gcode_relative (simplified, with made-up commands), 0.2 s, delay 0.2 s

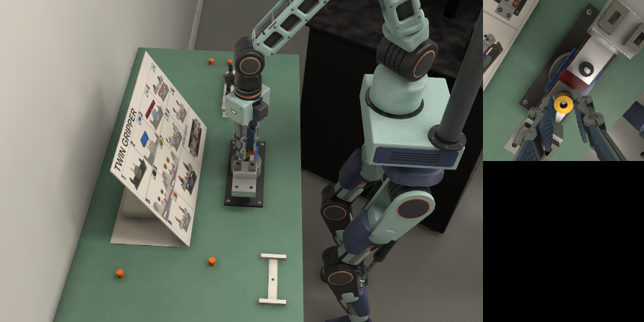R 405 143 123, 0 0 -100, -62 -79 0, 24. Base. Camera 360 1154 1144, 4 -69 -73, -100 -7 1

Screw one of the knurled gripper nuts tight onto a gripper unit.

G91 G1 X-0.7 Y0.6 Z-0.1 A0.2 B-0.3 C-23.1 S15.8
